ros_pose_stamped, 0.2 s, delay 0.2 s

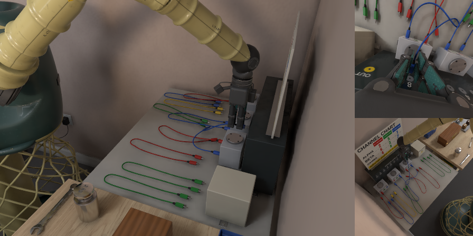R 804 -391 163, 0 0 -100, 60 80 0, 13. Base. Camera 401 -1113 709, 21 81 -55, 97 -26 0
pose: {position: {x: 0.8039, y: -0.3910, z: 0.1633}, orientation: {x: 0.317, y: 0.949, z: -0.001, w: 0.001}}
gripper: {position: 0.0128}
base: {forward: 0.0000, left: 0.0000, turn_left: 0.000}

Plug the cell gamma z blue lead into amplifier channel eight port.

pose: {position: {x: 0.8138, y: -0.3926, z: 0.1634}, orientation: {x: 0.317, y: 0.949, z: -0.001, w: 0.001}}
gripper: {position: 0.0000}
base: {forward: 0.0001, left: 0.0000, turn_left: 0.000}
